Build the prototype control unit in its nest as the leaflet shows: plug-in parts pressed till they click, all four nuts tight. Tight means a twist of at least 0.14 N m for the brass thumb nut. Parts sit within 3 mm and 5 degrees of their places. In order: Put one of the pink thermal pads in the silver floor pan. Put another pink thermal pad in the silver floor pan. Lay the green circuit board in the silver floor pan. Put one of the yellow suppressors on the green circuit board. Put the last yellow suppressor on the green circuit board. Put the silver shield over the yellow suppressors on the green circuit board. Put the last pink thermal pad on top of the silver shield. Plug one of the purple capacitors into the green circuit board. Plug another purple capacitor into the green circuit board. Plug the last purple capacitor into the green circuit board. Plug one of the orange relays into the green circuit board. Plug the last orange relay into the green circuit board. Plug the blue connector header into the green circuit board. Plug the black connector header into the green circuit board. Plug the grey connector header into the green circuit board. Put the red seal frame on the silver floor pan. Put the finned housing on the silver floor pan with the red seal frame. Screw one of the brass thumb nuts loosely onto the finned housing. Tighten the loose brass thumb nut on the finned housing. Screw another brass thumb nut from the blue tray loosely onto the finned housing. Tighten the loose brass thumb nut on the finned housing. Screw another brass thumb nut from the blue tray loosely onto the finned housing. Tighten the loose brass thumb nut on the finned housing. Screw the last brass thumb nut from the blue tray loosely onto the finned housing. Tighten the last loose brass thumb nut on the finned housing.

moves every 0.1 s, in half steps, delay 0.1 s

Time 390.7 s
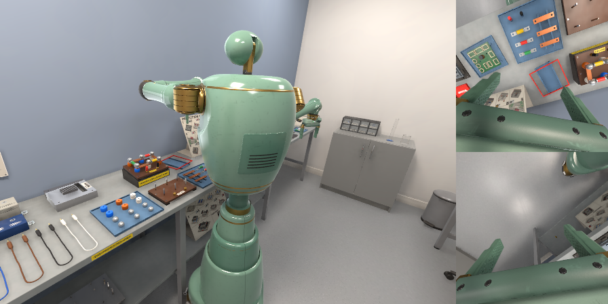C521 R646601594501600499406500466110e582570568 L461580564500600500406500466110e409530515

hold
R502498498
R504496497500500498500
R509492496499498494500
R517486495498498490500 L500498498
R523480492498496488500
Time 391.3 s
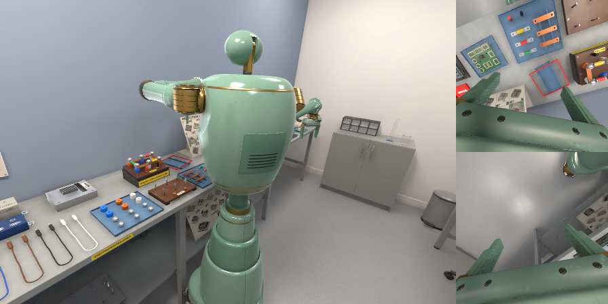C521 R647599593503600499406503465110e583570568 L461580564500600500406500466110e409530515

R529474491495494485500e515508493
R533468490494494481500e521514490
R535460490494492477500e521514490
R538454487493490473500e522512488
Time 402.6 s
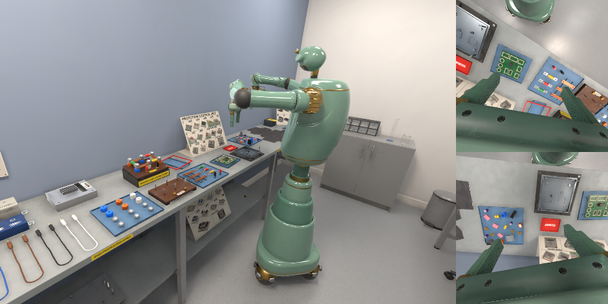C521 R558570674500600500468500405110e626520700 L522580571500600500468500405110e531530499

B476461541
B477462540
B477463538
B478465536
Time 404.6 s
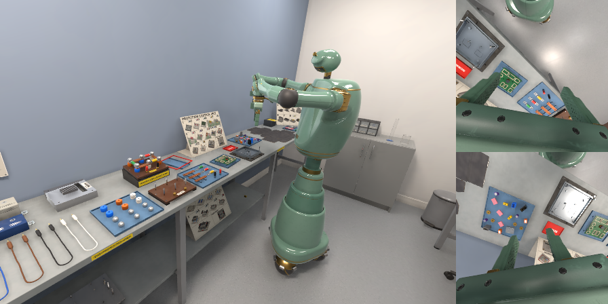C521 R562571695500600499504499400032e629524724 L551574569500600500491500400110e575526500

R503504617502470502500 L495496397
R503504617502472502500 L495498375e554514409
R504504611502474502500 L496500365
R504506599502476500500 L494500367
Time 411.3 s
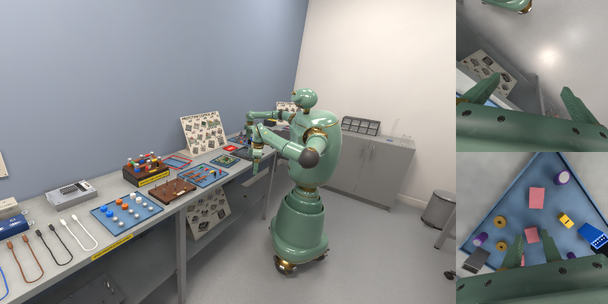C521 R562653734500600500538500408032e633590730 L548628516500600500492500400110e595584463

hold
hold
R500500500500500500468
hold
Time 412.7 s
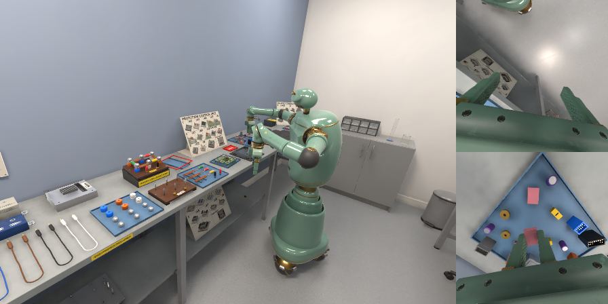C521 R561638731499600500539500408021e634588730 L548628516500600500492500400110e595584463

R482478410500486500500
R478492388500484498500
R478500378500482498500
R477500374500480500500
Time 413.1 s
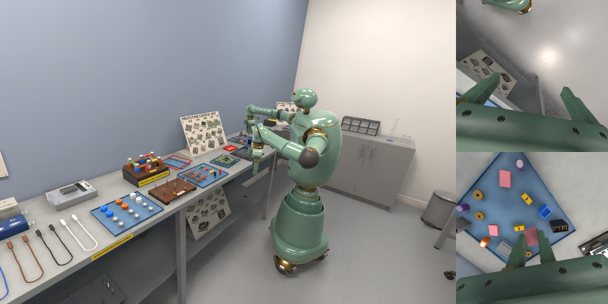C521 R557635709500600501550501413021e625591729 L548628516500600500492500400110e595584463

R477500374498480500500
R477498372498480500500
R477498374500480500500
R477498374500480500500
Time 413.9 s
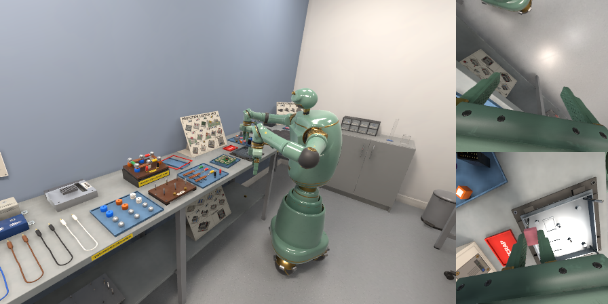C521 R546635655500600501572501431021e589596710 L548628516500600500492500400110e595584463

R482508400498484500500
R486520425498488500500
R492534459
R497544482498498500500
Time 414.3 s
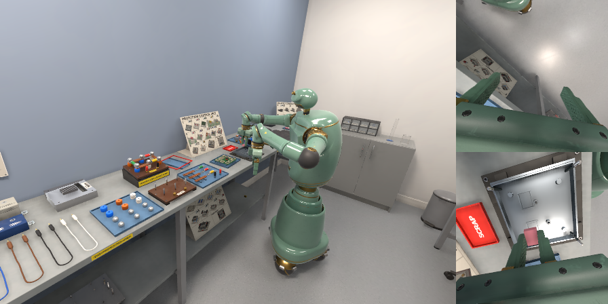C521 R543639639500600501578500437021e579598698 L548628516500600500492500400110e595584463

R499544496
R500534500e508534497
R500520500
R500512500
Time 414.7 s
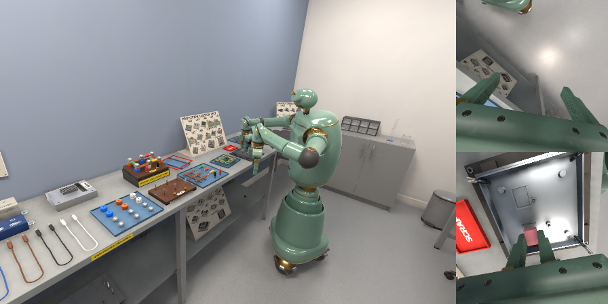C521 R543647638500600500578500438021e581605697 L548628516500600500492500400110e595584463

hold
hold
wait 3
R502498502
hold
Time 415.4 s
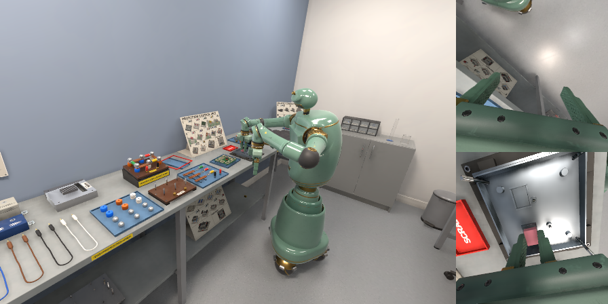C521 R543648638500600500578500438021e581606697 L548628516500600500492500400110e595584463

R502498500
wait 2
R500500500
R498504500502498500500
R498510498
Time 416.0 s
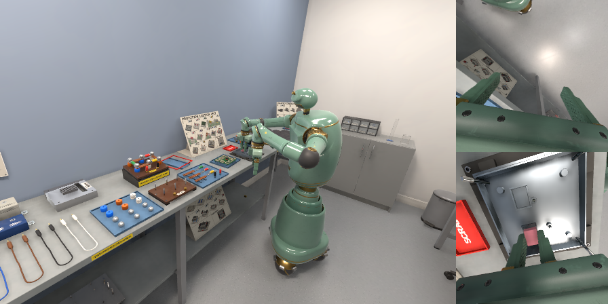C521 R542648638500600501578500438021e581606697 L548628516500600500492500400110e595584463

R496514499
R498516500
R500516500
R500512500
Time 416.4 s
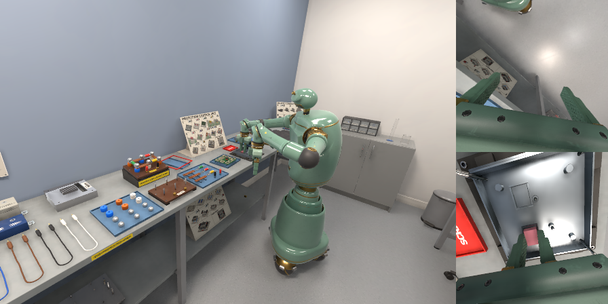C521 R542651638501600501579500438021e581608696 L548628516500600500492500400110e595584463

R500506500
hold
R502502500
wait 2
R502500500
R502498500500500500515
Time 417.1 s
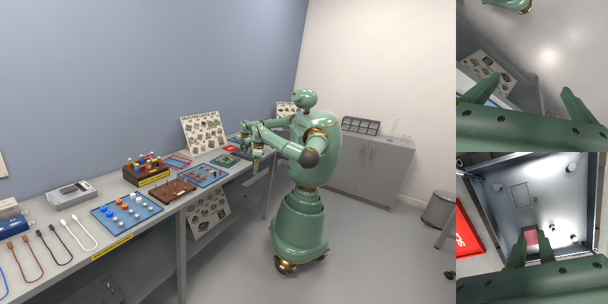C521 R542652638500600501579500438021e581609696 L548628516500600500492500400110e595584463

R502498500500500500506
hold
R500498502
R500496502
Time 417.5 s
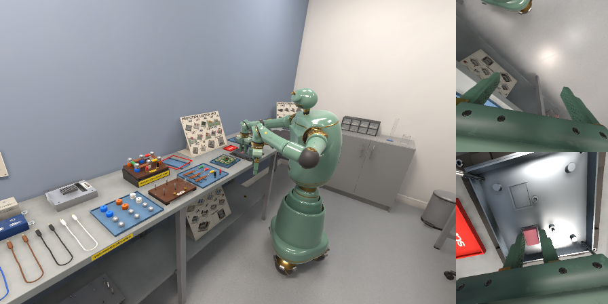C521 R542652638500600501579500438027e581608696 L548628516500600500492500400110e595584463

R500482500
R502464500
R503436504
R506420509500498500513
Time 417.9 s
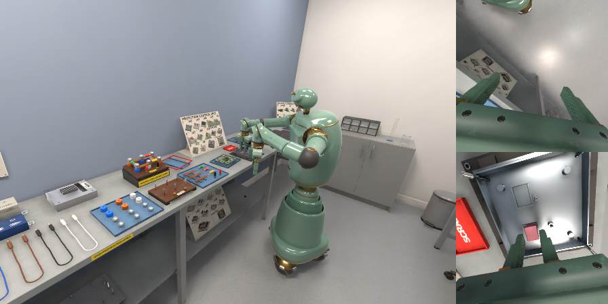C521 R542644638500600501579500438027e580602697 L548628516500600500492500400110e595584463

R511432528500492500500e506456523
R520458553500488500500e528478542
R529482582500482498500e552494560
R539494603500476498500e572504572
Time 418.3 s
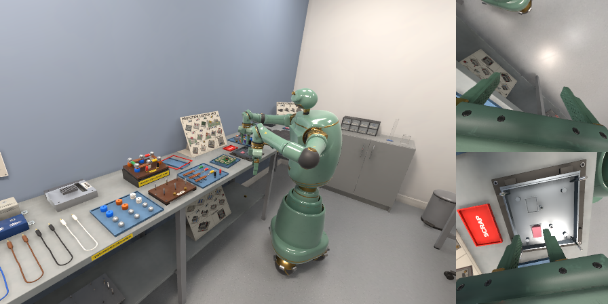C521 R546634649500600501584500445040e586596706 L548628516500600500492500400110e595584463

R543500614502474500500e587508574
R544502618502474500500e596506570
R544500618500472500500
R544502620500472500500
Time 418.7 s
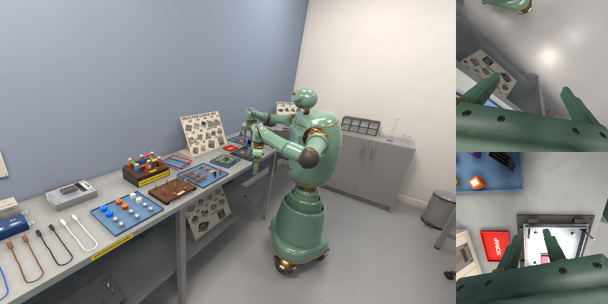C521 R555634673499600500593501463040e606597721 L548628516500600500492500400110e595584463

R544502620502472500500
R544500618502474498500
R544500618502474498500
R544500618500474500500
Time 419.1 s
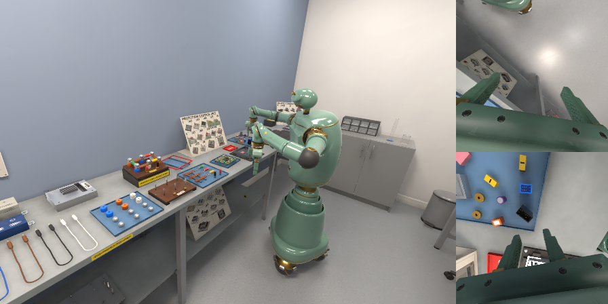C521 R564634699500600500598500482040e628592729 L548628516500600500492500400110e595584463

R544500620500474502500
R544500616502472500500
R541500611502474500500
R536504599500476500500
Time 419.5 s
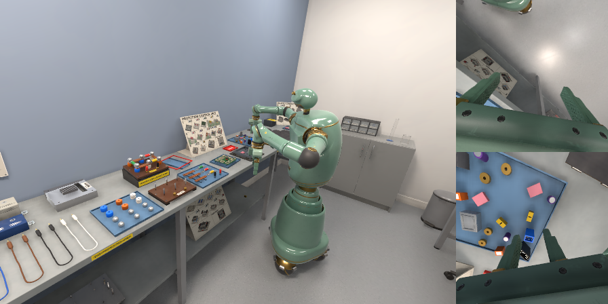C521 R573634723500600500600500502040e645580730 L548628516500600500492500400110e595584463

R528518576500482500500
R519536549502488502500
R509550525
R503554508
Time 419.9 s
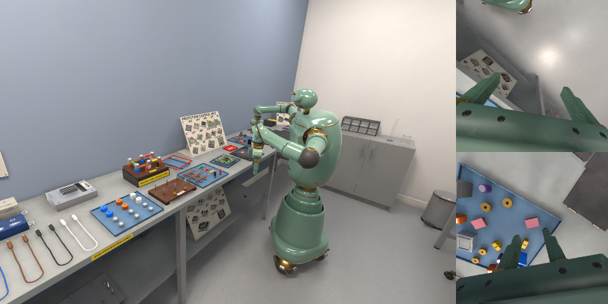C521 R578641735499600500599501511040e650576730 L548628516500600500492500400110e595584463

R500548500500500500500
R500538500
R500522500
R500510498
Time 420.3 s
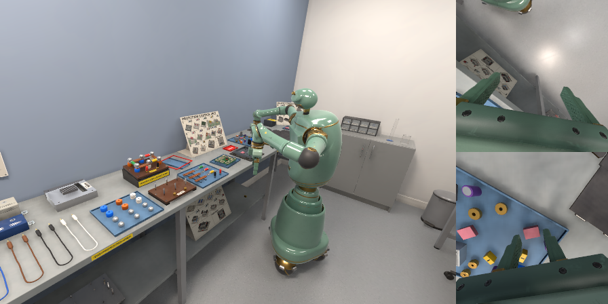C521 R578650736500600500599500511040e648578730 L548628516500600500492500400110e595584463

hold
hold
hold
R502504500
R502510500
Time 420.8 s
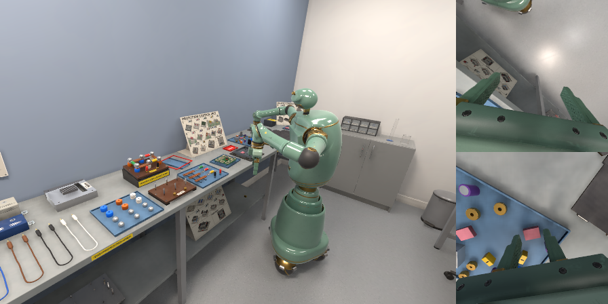C521 R578650735499600500599501511040e648578730 L548628516500600500492500400110e595584463

R500514500
R500516500502500498500
hold
R502504500500500500500
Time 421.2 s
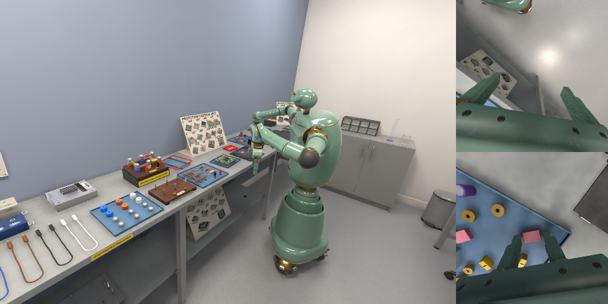C521 R578653735501600501599499511040e647579730 L548628516500600500492500400110e595584463

R502502500
R500502500500500500460
hold
hold
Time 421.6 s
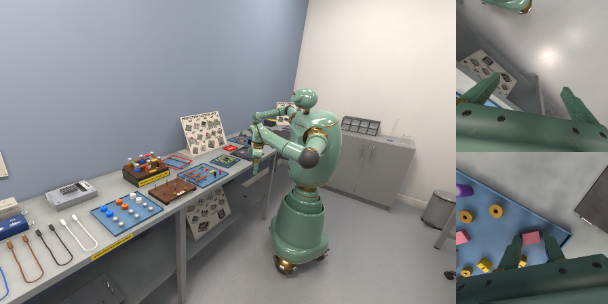C521 R578654735500600501599500511029e647579730 L548628516500600500492500400110e595584463

hold
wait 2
R502480500
R502458498
R501432496500498500500
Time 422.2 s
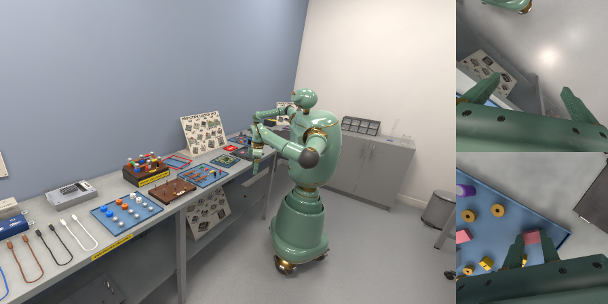C521 R578650735500600501599500511029e648578730 L548628516500600500492500400110e595584463

R498416490500496500500
R492428467500490500500
R483456438500484500500
R473480409500476498500
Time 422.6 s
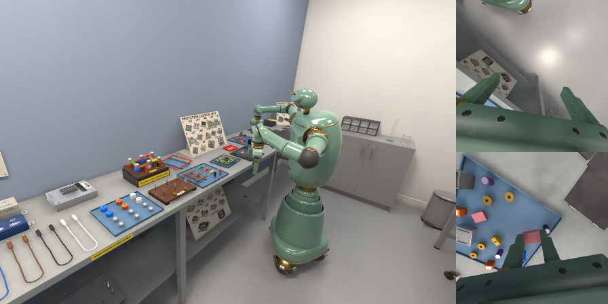C521 R576636728500600501598500518029e648577730 L548628516500600500492500400110e595584463

R467494386500470498500
R466500378498468500500
R465500374498466500500e415564493
R463498375500466500500e406562487
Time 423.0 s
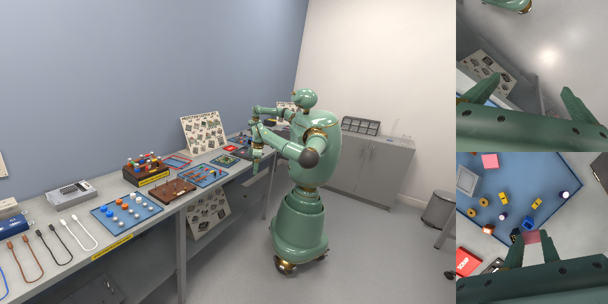C521 R568635703500600501591499540029e634589730 L548628516500600500492500400110e595584463

R463498375500466500500
R465500374500466500500
R465498376500466500500
R466498378498466500500
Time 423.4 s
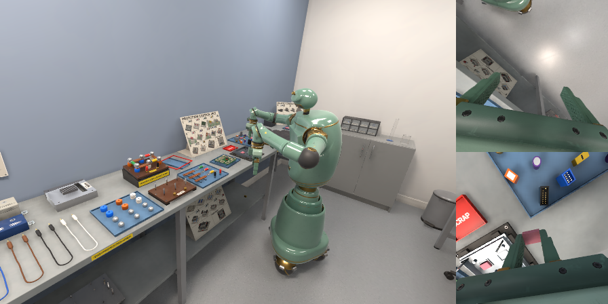C521 R560635676500600502578499562029e611599723 L548628516500600500492500400110e595584463

R466500380498468500500
R471506398500474500500
R477516419500478500500
R487532452498486500500e471538465
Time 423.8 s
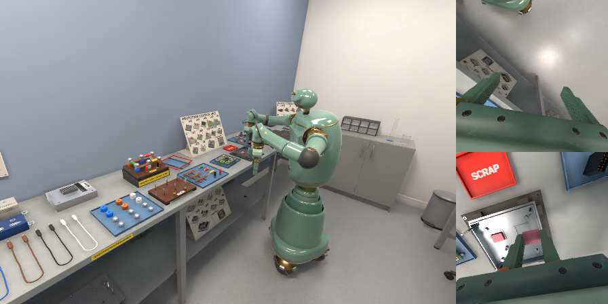C521 R553637654500600502564498577029e592602710 L548628516500600500492500400110e595584463

R494544481e498548480
R499542496
R500536500
R500524500
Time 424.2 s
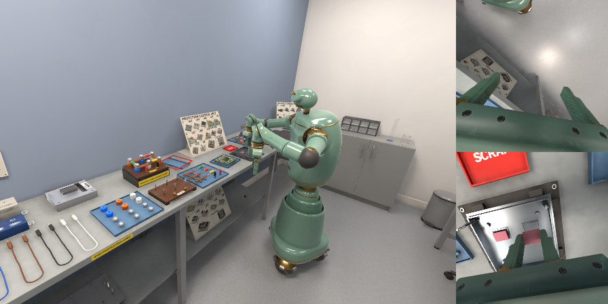C521 R552645651500600501562499579029e592610707 L548628516500600500492500400110e595584463

R502512500
hold
hold
hold
R500502500
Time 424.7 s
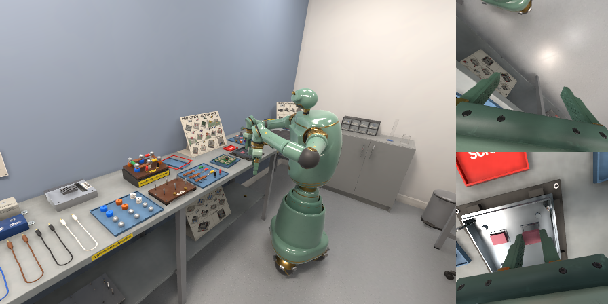C521 R553647651500600501562499578029e593612707 L548628516500600500492500400110e595584463

R500506502500498502500
R498512502
R498516500
R500518500
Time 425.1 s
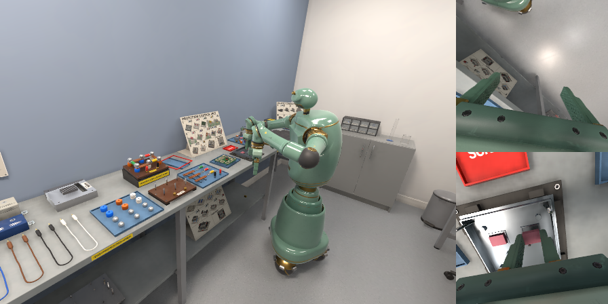C521 R552649652499600501561499579029e593614707 L548628516500600500492500400110e595584463

R500518500
R500512500
R502508500
hold
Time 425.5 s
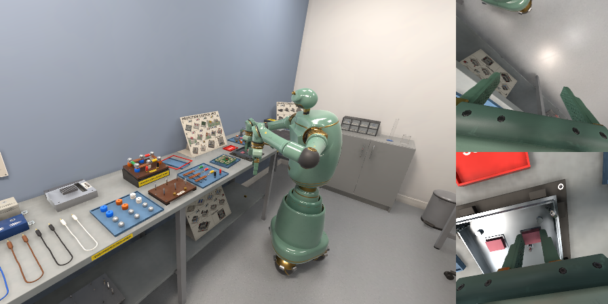C521 R552652651499600501561499579029e594616706 L548628516500600500492500400110e595584463

hold
R500500500
R500498500500500500515
R500498500500500500506
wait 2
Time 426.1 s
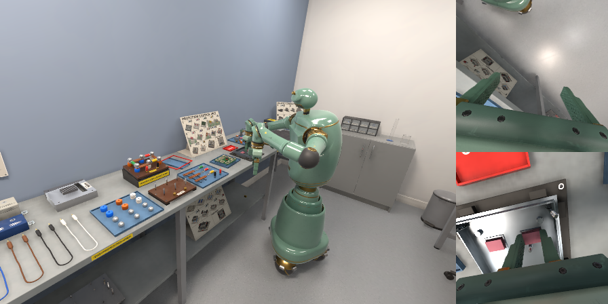C521 R552652651499600501561499579029e594616706 L548628516500600500492500400110e595584463

hold
hold
R502496502
R502484502
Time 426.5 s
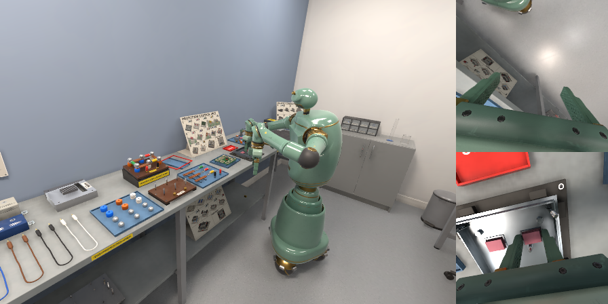C521 R552652652499600501561500579035e594616707 L548628516500600500492500400110e595584463

R502466500
R500440498
R497422494
R486430478
